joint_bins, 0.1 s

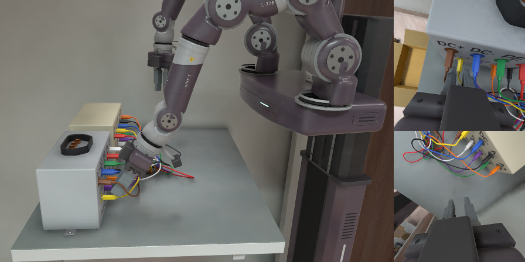R joints 23 18 15 120 5 26 -73, 362 -307 235, 3 3 -100, 72 -70 0, 25. L joints -11 33 58 71 4 -15 -2, 537 98 84, 54 -9 -84, -15 -99 0, 18. Torso joints 856. Base. Camera 561 895 524, -25 -91 -34, -97 25 4

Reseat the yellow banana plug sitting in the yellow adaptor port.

128 128 128 128 128 128 128 67 128 132 127 125 129 128 128 51 128 128 128 128
